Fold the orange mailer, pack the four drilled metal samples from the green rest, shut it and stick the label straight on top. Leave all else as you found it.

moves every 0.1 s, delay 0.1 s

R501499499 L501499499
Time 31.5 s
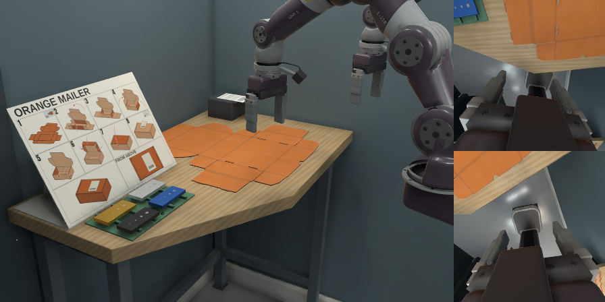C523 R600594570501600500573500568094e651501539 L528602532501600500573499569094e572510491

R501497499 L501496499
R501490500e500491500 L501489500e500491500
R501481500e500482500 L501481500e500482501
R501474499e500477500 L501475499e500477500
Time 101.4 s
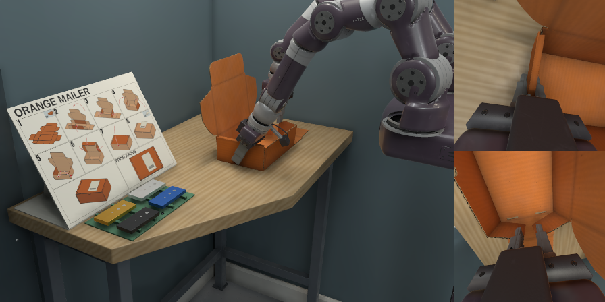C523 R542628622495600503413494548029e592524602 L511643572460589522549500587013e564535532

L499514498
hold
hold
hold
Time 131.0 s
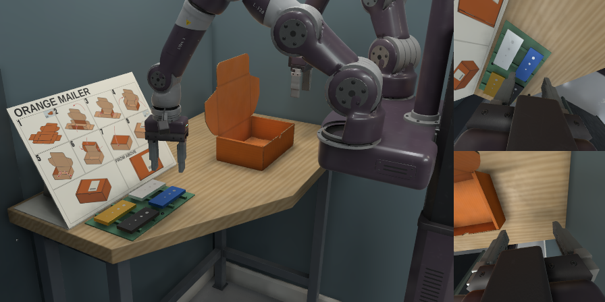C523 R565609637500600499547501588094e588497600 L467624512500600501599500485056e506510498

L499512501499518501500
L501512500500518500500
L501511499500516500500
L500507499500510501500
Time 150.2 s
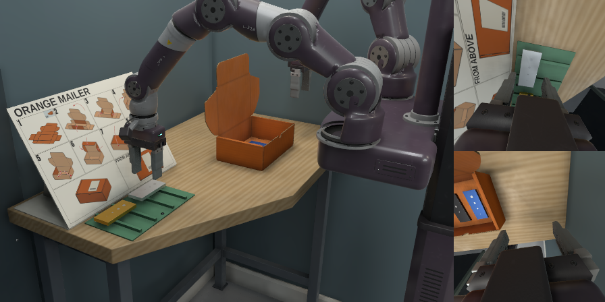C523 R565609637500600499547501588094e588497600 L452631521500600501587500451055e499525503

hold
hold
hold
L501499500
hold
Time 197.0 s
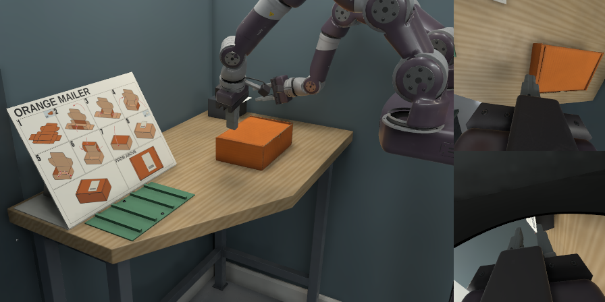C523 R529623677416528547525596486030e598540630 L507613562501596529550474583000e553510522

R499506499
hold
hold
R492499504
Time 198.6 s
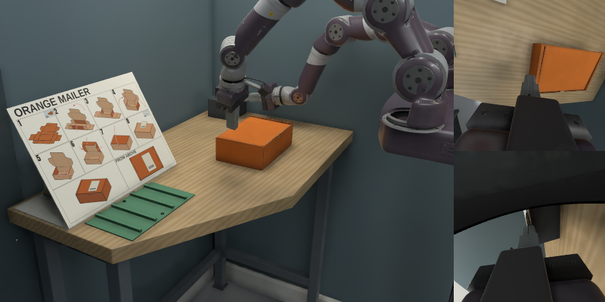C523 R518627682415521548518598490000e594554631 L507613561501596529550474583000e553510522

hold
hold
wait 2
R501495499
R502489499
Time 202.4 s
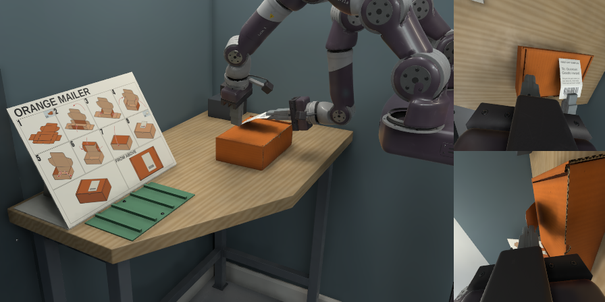C523 R535616598414521546518598490000e584535570 L510615577501596529550474583000e554514531

R506515497 L514504548
R505513498 L513505545501499500500
R504508499 L511511536
R502503499 L509521523
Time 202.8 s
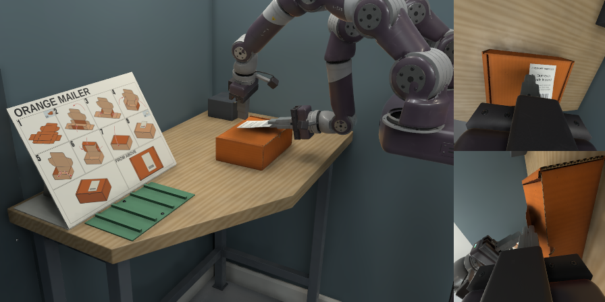C523 R537623597414521546518598490000e582542569 L516617597501596528549475584000e557520543

L506523510
L503516503
L502509500
L501507499
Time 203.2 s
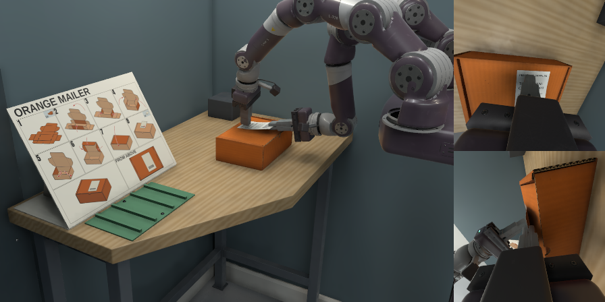C523 R537624597414521546518598490000e582543569 L518625603501596529549475584000e556527548

L501506499
hold
hold
hold
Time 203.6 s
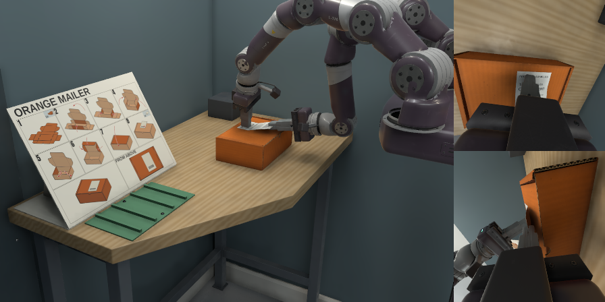C523 R537623597414521546518598491000e582543569 L518626603500596529549474583000e556528548

R501498500500500500514
R501497500500500500509
R501497500
R501498499
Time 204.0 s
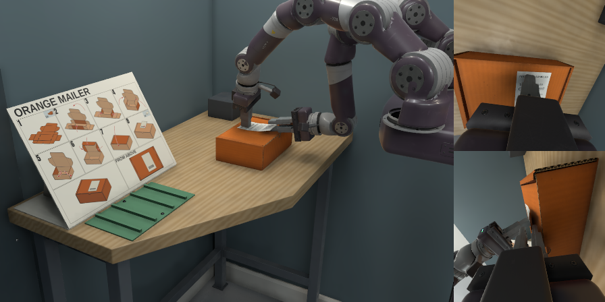C523 R537623597414521546519598491008e582543569 L518627603501596529549474583000e556528548

R504498498
R509498496
R519497492
R528496491500500500513
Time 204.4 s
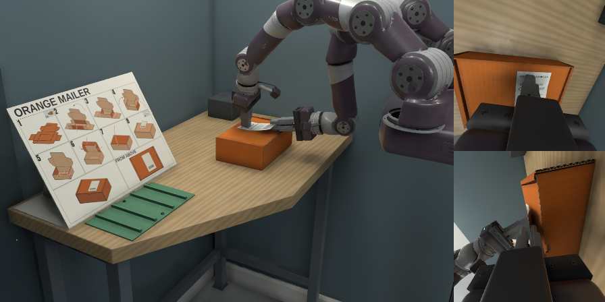C523 R539623596414521546518598490009e583542568 L518627603501596529549474583000e556528548

R529491501 L501504499
R526487515500500500518
R525483529
R525481537500500501518
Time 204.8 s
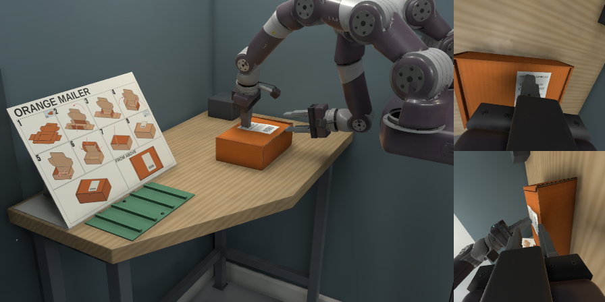C523 R550619597414521546519598490040e585540567 L518627603500596530549474583000e556528548

R525482541
R523484544501500500518
R521486546
R520487546501500501518
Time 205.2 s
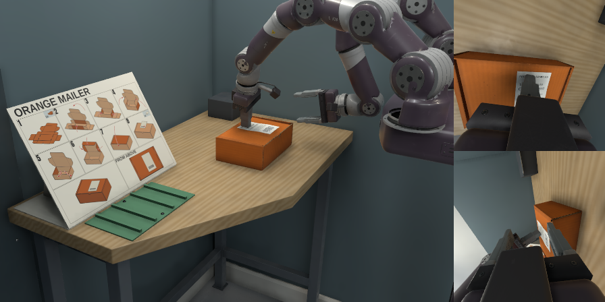C523 R559612613414521546519598490076e588535589 L518627603501596529549474583000e556528548

R520487546e531489569 Le499504501
R519487542
R512491527500500500500
R505497510
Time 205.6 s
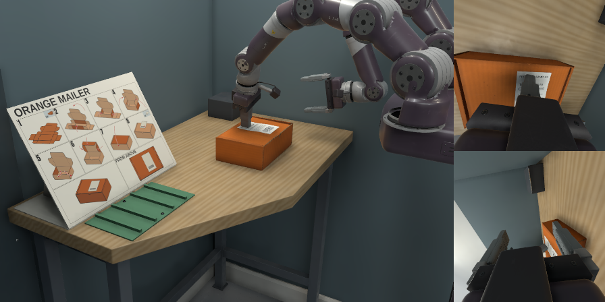C523 R567607632413521546518598490094e600530618 L518627603501596529549474583000e556528548

hold
hold
hold
hold
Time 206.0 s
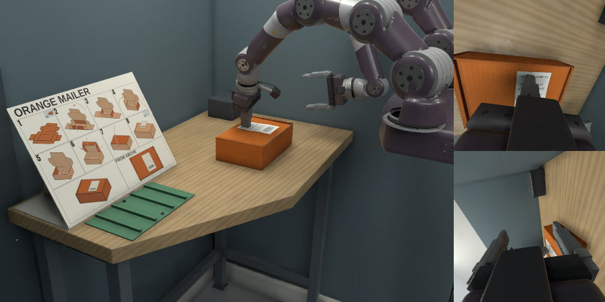C523 R568606634414521546518598490094e603529621 L518627603500596529549474583000e556528548

hold
R499500499
hold
hold
hold
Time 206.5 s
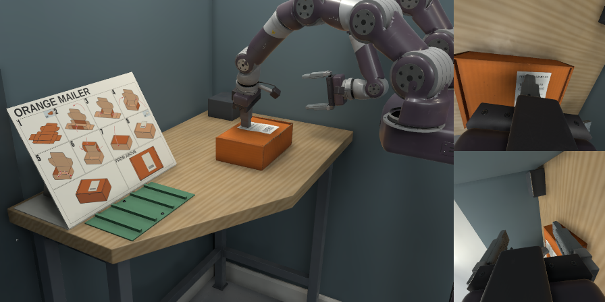C523 R568607634414521546518598490094e603529621 L518627603500596529549474584000e556528548

L504501499494499500500
L508498499489499500500
L510495499487499501500
L510492499488499501500
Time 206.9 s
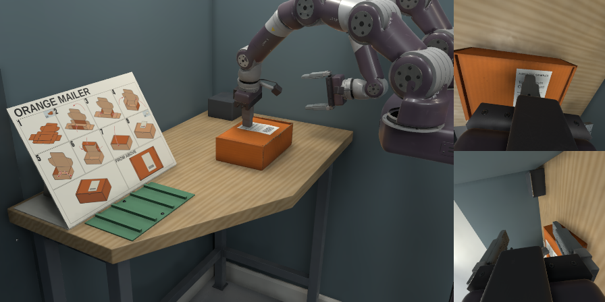C523 R568607634414521546518598490094e603529620 L520626603501598519548483586000e557528550

L518496494492499501500
L525502490
L519508491
L508511496
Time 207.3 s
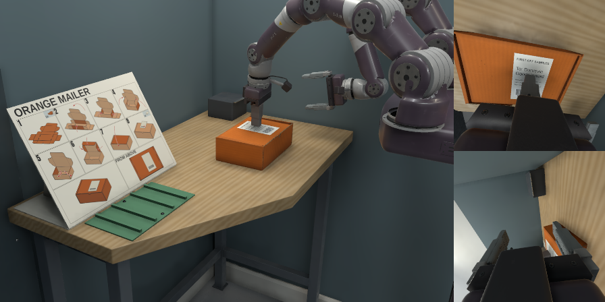C523 R568607634414521546518598490094e603529620 L528626601499599510547492588000e562526552

L501509499
L500504499
L503497495
L508490491
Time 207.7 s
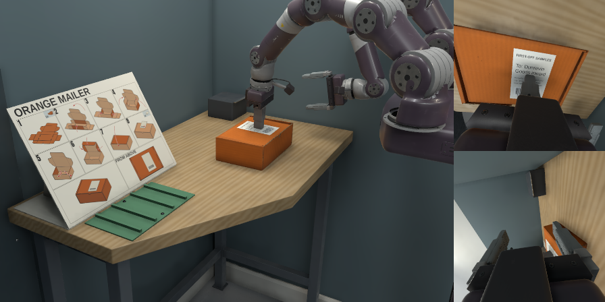C523 R568606634414521546518598490094e603529620 L528627601499599510547492588000e562526553

R501498499 L519491488
L526497488
L520507492
L507512497
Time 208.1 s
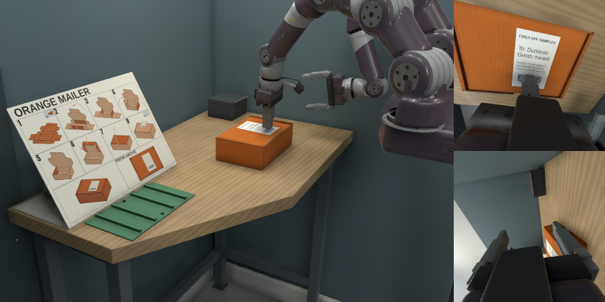C523 R568606634414521546518598490094e603529621 L536626597499599510547492588000e566520551

L500510499
hold
hold
L497488494499500500514
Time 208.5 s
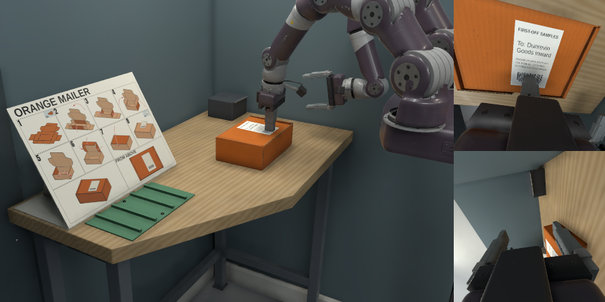C523 R568606634414521546518598490094e603529621 L537628597499600510547492588000e566521551

L495472488498500500529
L491466479
L489473468498500500516
L485479459497500500500
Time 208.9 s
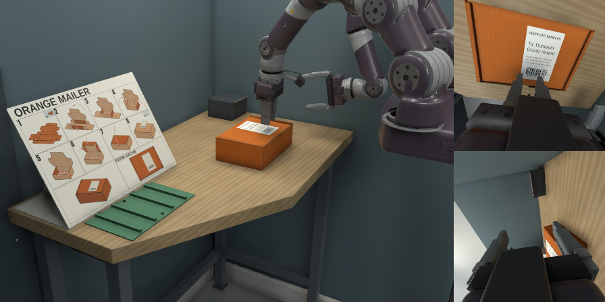C523 R568607635414521546518598490094e603529621 L534618591499600508547493588042e567514547

L482481455497500500516
L481481452497500500500
L481481451497500500516
L482482451497500500500
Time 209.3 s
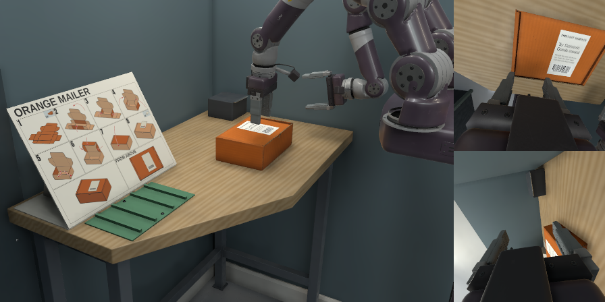C523 R568606634414521546518598490094e603529621 L527610572499600505547496588074e565506536

L482482452496500500517
L482481452496499499500
L483482455497499500500
L489489471498500500500
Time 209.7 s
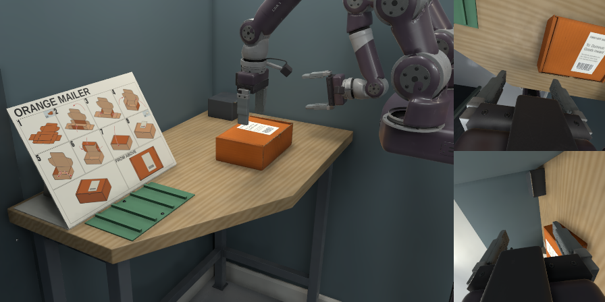C523 R568606634413521546518598490094e603529621 L519603553500600501547499588094e564501525

L496495488
hold
hold
hold
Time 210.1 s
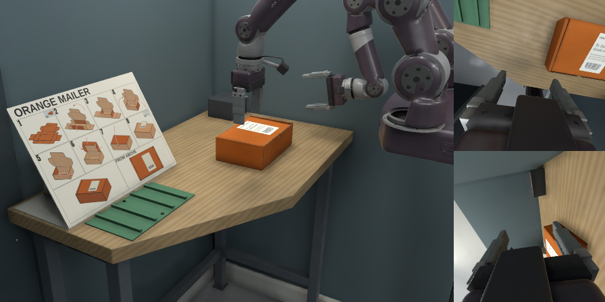C523 R568606634414521546518598490094e603529621 L517601548500600500547500588094e563499521

hold
hold
hold
hold
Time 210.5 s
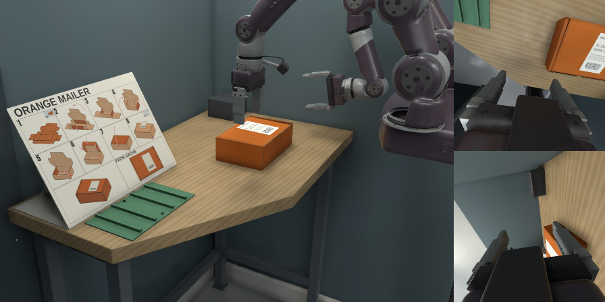C523 R568606634414521546518598490094e603529621 L517601548500600500547500588094e563499522

hold
hold
hold
hold
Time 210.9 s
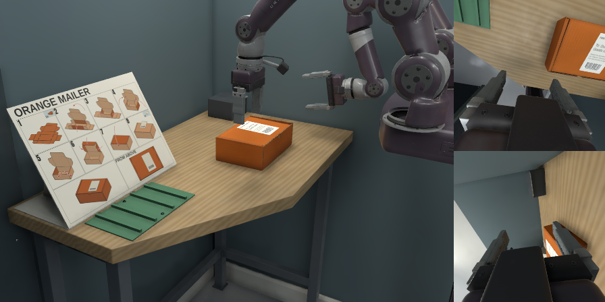C523 R568606634414521546518598490094e603529621 L517601548500600500547500588094e563499522

done
